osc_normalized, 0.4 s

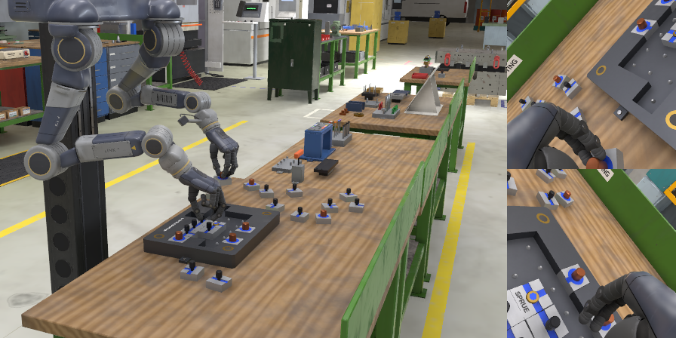R 379 -105 89, 4 1 -100, 88 47 4, 19, tips 15 30 124, 24 64 126, 6 64 126, -10 41 60, -22 41 54. L 277 218 108, -2 3 -100, -97 24 2, 11, tips 15 -33 124, 24 -58 125, 6 -60 125, -10 -43 56, -22 -42 51. Base. Camera 1036 -1453 640, -35 90 -27, 93 37 2

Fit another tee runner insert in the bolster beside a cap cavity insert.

[0.159, -0.588, 0.016, 0.002, 0.029, -0.511, 0.55, -0.001, -0.006, 0.000, -0.006, 0.007, 0.000, 0.000, 0.010, 0.000, 0.001, 0.005, 0.027, 0.001, -0.008, 0.018, 0.019, -0.702, 0.000, 0.026, 0.018, -0.727, 1.00, 0.000, 0.000, 0.000, 0.000, 0.000, 0.000, 0.000, 0.000, 0.000, 0.000, 0.000, 0.000, 0.000, 0.000, 0.000, 0.000, 0.000, 0.000]
